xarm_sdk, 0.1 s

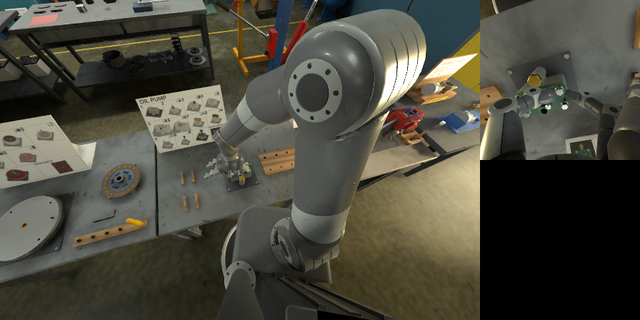R 329 252 84, 0 0 -100, -9 100 0, 15, tips 0 -20 158, 30 123 158, 0 18 161, -30 121 160. Base. Head 8 60. Camera 6 166 791, 50 7 -87, 14 -99 0
arm.set_servo_cartesian([329.2, 251.8, 84.3, 179.9, 0.1, -174.8])
arm.set_gripper_position(83)
arm.move_thumb(0.0, -20.4, 157.9)
arm.move_index(30.3, 123.3, 158.0)
arm.move_middle(0.0, 17.8, 160.6)
arm.move_ring(-30.3, 121.2, 160.1)
base.move(0.0, 0.0, 0.0)
head.move(8.0, 60.0)

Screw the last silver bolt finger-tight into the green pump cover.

arm.set_servo_cartesian([328.7, 252.0, 84.4, 179.9, 0.1, -174.6])
arm.set_gripper_position(78)
arm.move_thumb(0.0, -19.3, 157.8)
arm.move_index(30.3, 124.4, 157.0)
arm.move_middle(0.0, 18.0, 160.6)
arm.move_ring(-30.3, 124.9, 156.4)
base.move(0.1, 0.1, 0.0)
head.move(8.0, 59.9)
